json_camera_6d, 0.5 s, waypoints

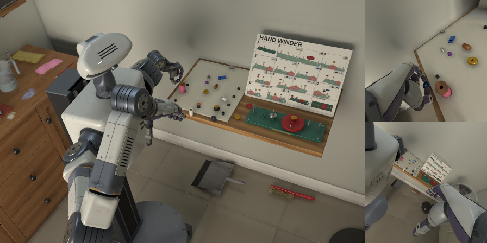R -62 19 1032, 8 71 70, 53 -63 57, 96, tips 15 -12 123, 21 106 124, 4 106 125, -13 107 122, -28 104 102. L -21 -207 1851, 19 73 65, -49 65 -58, 8, tips 18 -30 106, 18 -63 108, 6 -45 63, -10 -43 56, -22 -42 51. Base. Camera 1186, -9 -71 -70
{"right": {"position": [-0.062, 0.019, 1.032], "rotation": [-0.846, -0.321, 0.427, 0.527, -0.627, 0.573], "gripper": 0.096, "thumb": [0.015, -0.012, 0.123], "index": [0.021, 0.106, 0.124], "middle": [0.004, 0.106, 0.125], "ring": [-0.013, 0.107, 0.122], "little": [-0.028, 0.104, 0.102]}, "left": {"position": [-0.021, -0.207, 1.851], "rotation": [0.849, 0.210, -0.485, -0.494, 0.645, -0.583], "gripper": 0.008, "thumb": [0.018, -0.030, 0.106], "index": [0.018, -0.063, 0.108], "middle": [0.006, -0.045, 0.063], "ring": [-0.010, -0.043, 0.056], "little": [-0.022, -0.042, 0.051]}, "base": [0.000, 0.000, 0.000]}

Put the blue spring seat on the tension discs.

{"right": {"position": [-0.061, 0.019, 1.032], "rotation": [-0.846, -0.321, 0.427, 0.527, -0.627, 0.573], "gripper": 0.096, "thumb": [0.015, -0.012, 0.123], "index": [0.021, 0.106, 0.124], "middle": [0.004, 0.106, 0.125], "ring": [-0.013, 0.107, 0.122], "little": [-0.028, 0.104, 0.102]}, "left": {"position": [0.083, -0.236, 1.767], "rotation": [0.749, 0.229, -0.622, -0.611, 0.601, -0.515], "gripper": 0.005, "thumb": [0.018, -0.032, 0.105], "index": [0.018, -0.059, 0.107], "middle": [0.006, -0.044, 0.067], "ring": [-0.010, -0.042, 0.059], "little": [-0.021, -0.041, 0.053]}, "base": [0.000, 0.000, 0.000]}
